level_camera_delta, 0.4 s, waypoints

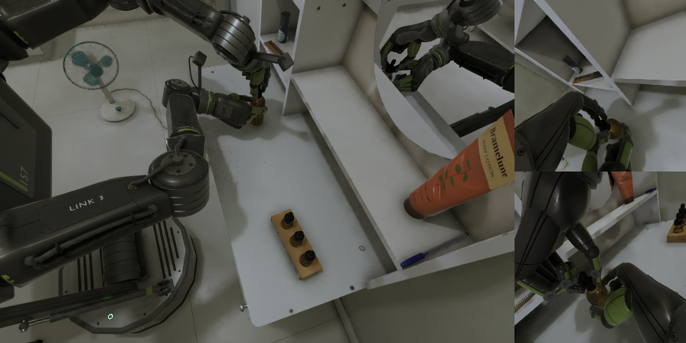R 19 523 539, 59 48 65, 74 -1 -67, 21, tips 15 23 123, 15 74 125, 7 44 63, -10 43 56, -22 41 51. L 21 474 540, 0 100 0, -38 0 -92, 16, tips 15 -30 124, 24 -62 126, 6 -60 126, -10 -40 66, -21 -39 60. Base. Camera 594, 4 86 51, 100 -4 0

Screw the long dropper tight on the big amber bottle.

R500500500500500500486t506544480i508451476m500500500r500499500l500500500 L501502501500562500485t501491498i500504499m500504498r500500495l501499496 B500500500
